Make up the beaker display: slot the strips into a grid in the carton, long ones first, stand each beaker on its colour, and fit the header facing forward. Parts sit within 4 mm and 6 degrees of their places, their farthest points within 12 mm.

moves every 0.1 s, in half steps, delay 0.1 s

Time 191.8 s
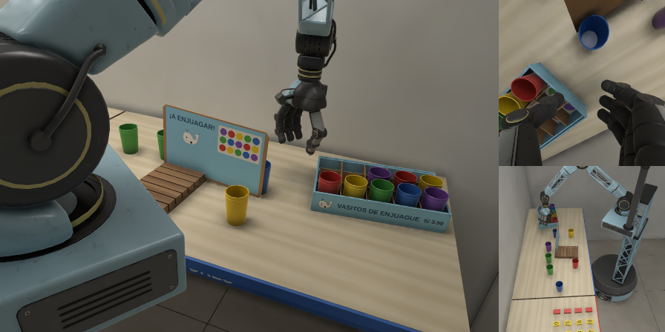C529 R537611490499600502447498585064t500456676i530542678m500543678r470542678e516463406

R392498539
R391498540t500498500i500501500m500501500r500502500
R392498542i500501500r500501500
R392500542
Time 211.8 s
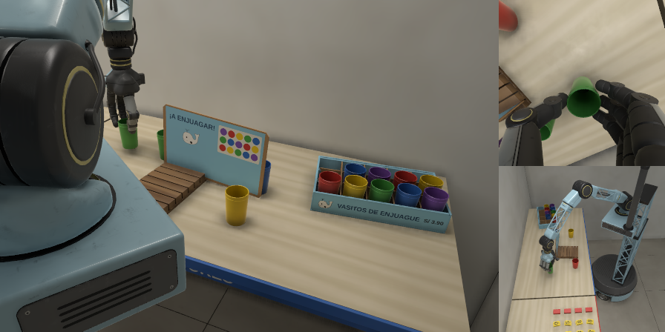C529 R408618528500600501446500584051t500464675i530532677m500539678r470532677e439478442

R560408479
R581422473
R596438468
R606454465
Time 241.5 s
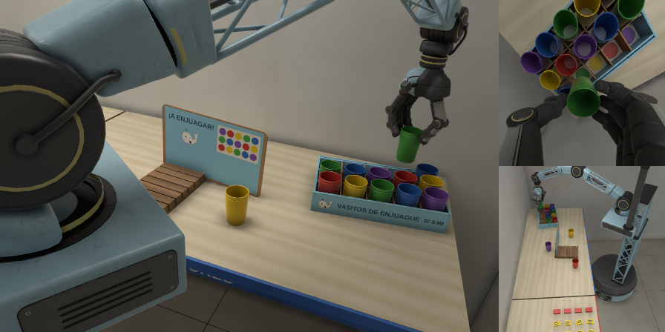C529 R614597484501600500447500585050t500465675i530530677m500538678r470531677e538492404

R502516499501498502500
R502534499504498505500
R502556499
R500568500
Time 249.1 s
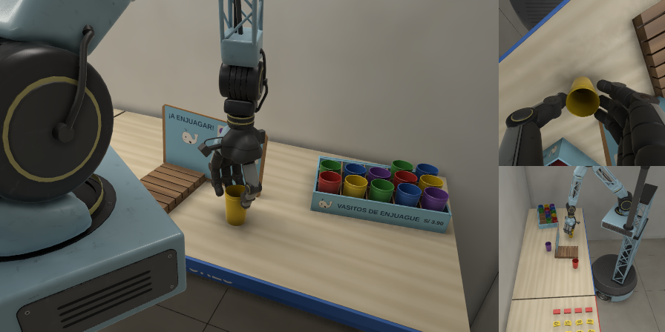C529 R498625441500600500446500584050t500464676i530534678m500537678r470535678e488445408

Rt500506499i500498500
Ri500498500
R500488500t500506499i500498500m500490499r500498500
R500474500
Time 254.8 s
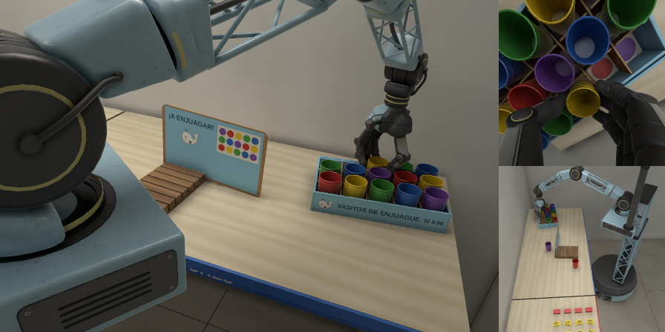C529 R598624487499600502446498584054t500463676i530532678m500540679r470532678e537497408

Rm500502500
Ri500504500r500504500
R500492500m500498500
R498476501
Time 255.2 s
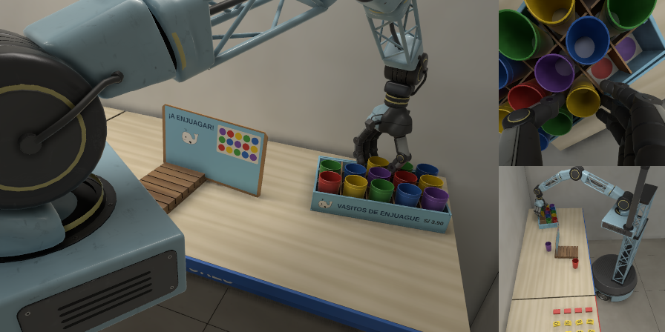C529 R598624487499600502446498584063t500457676i530540678m500544678r470540678e536497408

R494456502
R487438503
R469430500t500499500i500501500r500501500
R439432495
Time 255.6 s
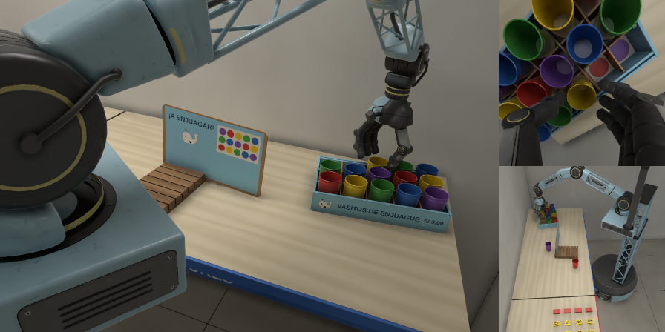C529 R597617488499600502446498584062t500457676i530541678m500542679r470541678e535492407

R413438491i500501500r500501500
R399446490t500499500
R393454489i500501500m500501499r500501500
R392462490t500499500
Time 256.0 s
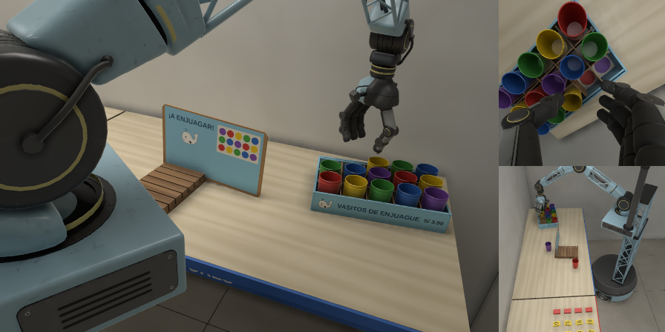C529 R579603486499600502446498584062t500456676i530541678m500542679r470542678e524470404

R392466490t500499500i500501500m500501500r500501500
R389468490i500501500
R389470487t500499500
R387470489e435440493
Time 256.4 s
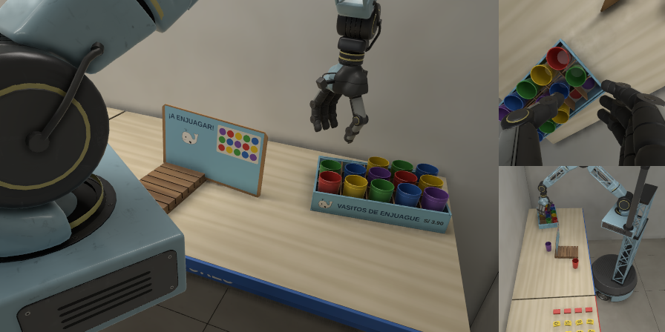C529 R560597484499600502446498584064t500456676i530542678m500543678r470542678e515459402

R389472487t500498500i500501500m500501500r500501500
R389472490
R389474487i500502500r500502500
R391476486
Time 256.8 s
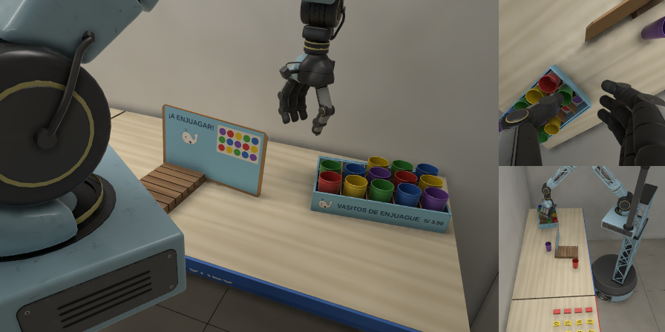C529 R537592482499600502446498584065t500455676i530543678m500543678r470543678e503447400

R388478483t500499500m500501500
R388478486499500498500
R388478483t500499500m500501500r500501500
R386480484
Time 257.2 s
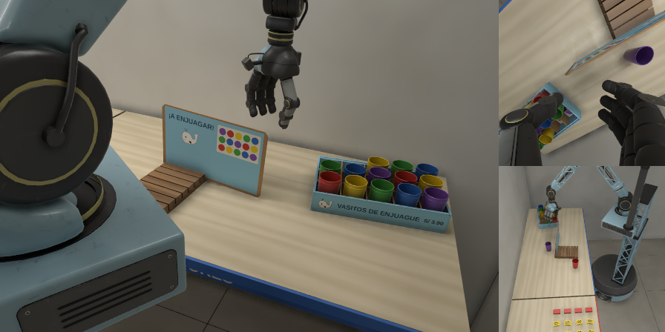C529 R515587479500600502446498584067t500454676i530544678m500544678r470544678e490439397

R388482483t500499500i500501500m500501500
R388486480
R387490481t500499500m500501500r500501500
R385494483498500501500t500499500i500501500
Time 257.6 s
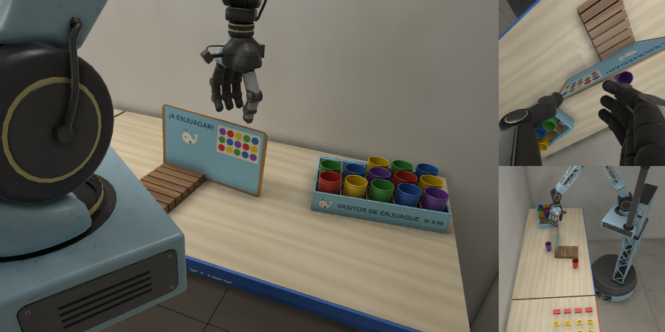C529 R490583475500600502446499584068t500453676i530545678m500545678r470545678e476431394

R386500484m500501500r500501500
R388506486t500499500i500501500m500501500r500501500
R387514489t500498500i500502500
R387522491m500501500r500501500
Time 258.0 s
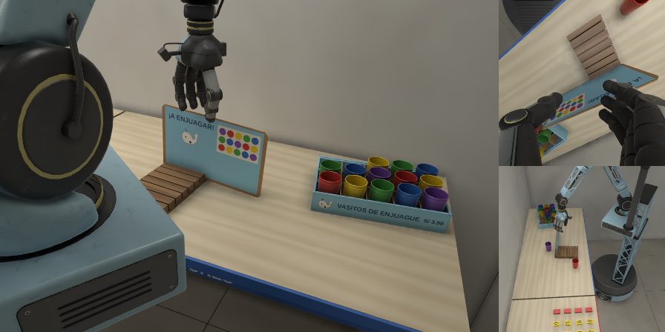C529 R467584472500600501447499585069t500453676i530545678m500545678r470545678e465429394

R388530493m500502500r500502500
R391534496
R394540496t500499500
R395546498
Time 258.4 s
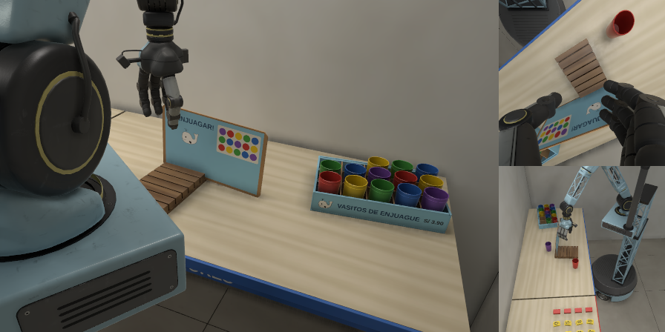C529 R447589471500600501447499585072t500451676i530547678m500547678r470547678e458430398

R396550500500500500500t500499500i500501500m500501500
R398552501
R399554503
R402556503
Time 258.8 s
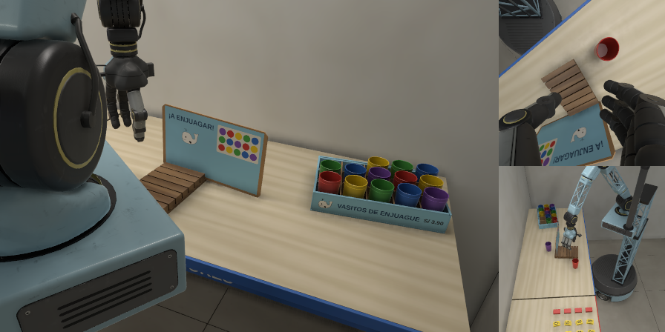C529 R426599471500600500447500585073t500451676i530547678m500547678r470547678e447435406

R404558503t500499500i500501500m500501500r500501500
R412558502500500500500
R429554501
R457546501t500499500
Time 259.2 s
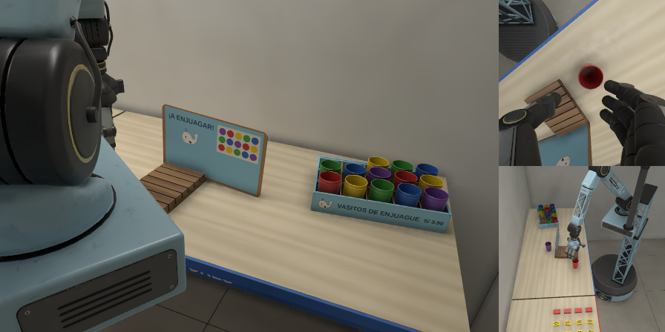C529 R407610471501600500447500585074t500450676i530548678m500548678r470547678e434444415

R482532500
R494516499
hold
hold
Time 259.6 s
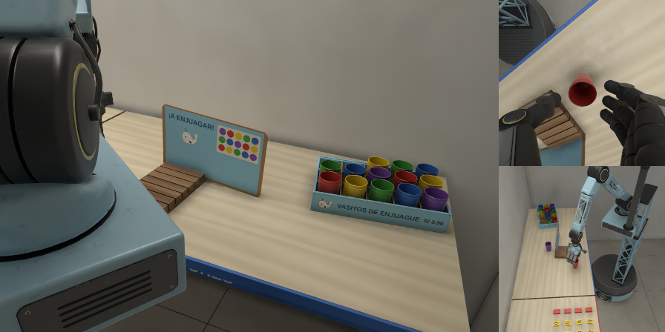C529 R401618471501600500447500585075t500450676i530548678m500548678r470548678e428449420

hold
hold
hold
R502510499t500501500i500499500m500499500r500500501
R502520499t500502500i500498500m500498500r500498500
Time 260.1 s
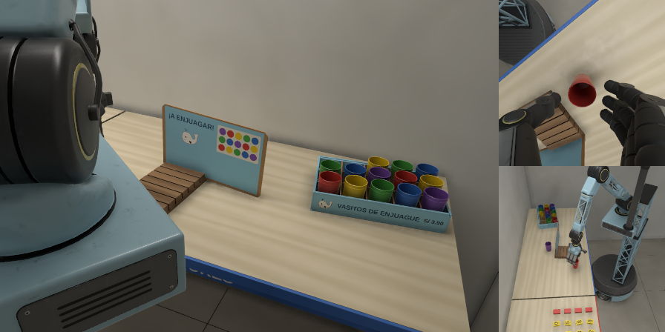C529 R401618471500600500447500585075t500450676i530548678m500548678r470548678e428449419

R500526500i500499500m500499500r500499500
R500524500t500505500i500498500m500498500r500497500
R500522500t500503500i500497500m500497500
R502520499t500505500i500494500m500494500r500494500
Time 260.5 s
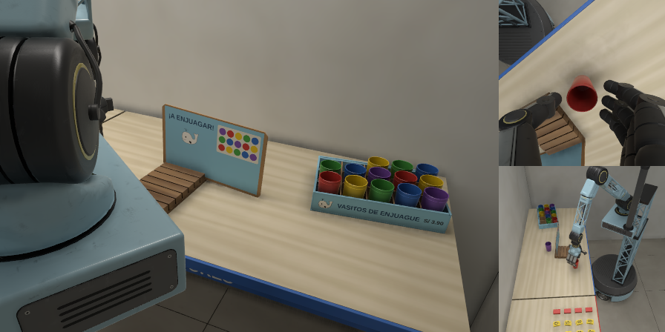C529 R401622471500600500447500585072t500452676i530547678m500547678r470546678e427451422

R502514499t500507500i500491500m500491500r500492500
R502506499t500510500i500489500m500489500r500490500
Rt500502500i500500501m500499500r500499500
Rt500505499i500499500m500498500r500498500
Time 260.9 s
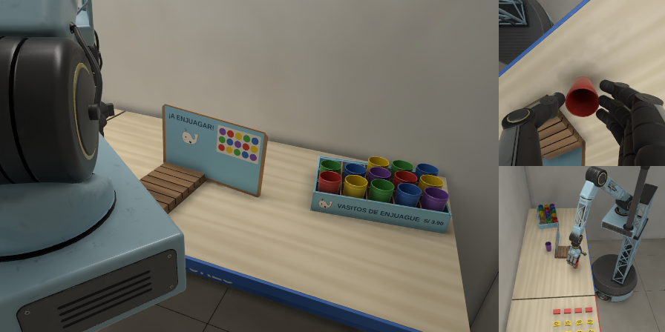C529 R401625471500600500447500585054t500460676i530536678m500537678r470537678e427453424

Rt500507498i500498499m500497499r500497499
R500490500t500508498i500495499m500495499r500495499
R500474500t500507499m500494499
R514456499i500497500m500493499r500497500
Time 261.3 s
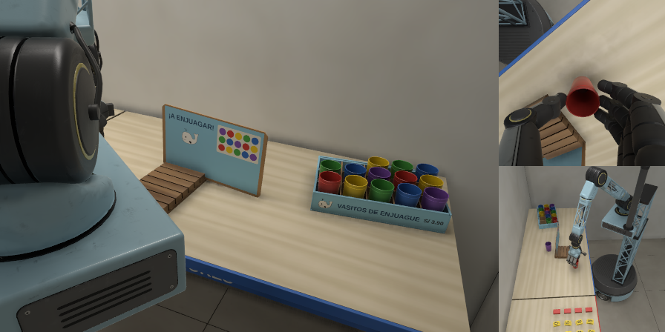C529 R401625471500600500447500585052t500463675i530535677m500539678r470535677e427453423

R540446496e530460468
R570442494t500506499i500498500m500492499r500498500
R593448491m500491499
R608456489
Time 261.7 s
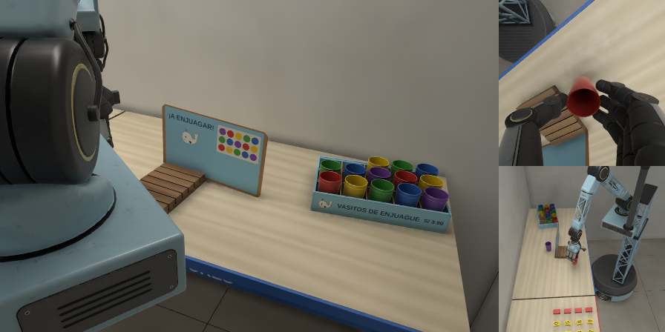C529 R408615471500600501447500585052t500464675i530532677m500539678r470532677e432446417

R613464490
R613466490
R614468484
R614468482
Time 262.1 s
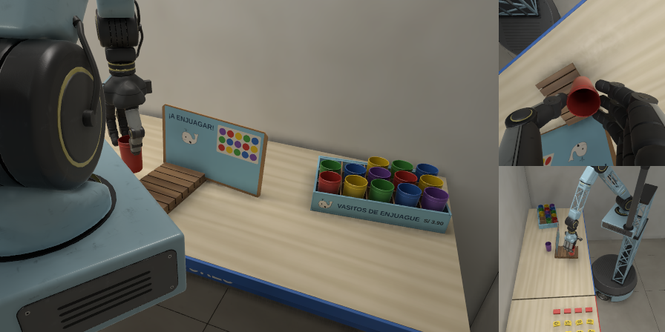C529 R433606469500600501447499585052t500464675i530532677m500539679r470532677e451437409

R612468479
R612468476
R612466473
R610466467
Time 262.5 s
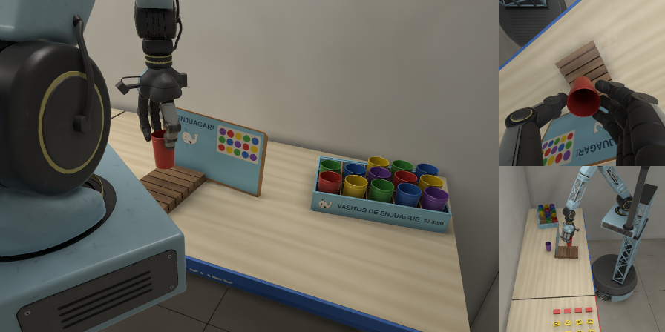C529 R455600464500600501447499584052t500464675i530532677m500539679r470531677e464433400

R609466465
R607466464
R608466461
R608466461
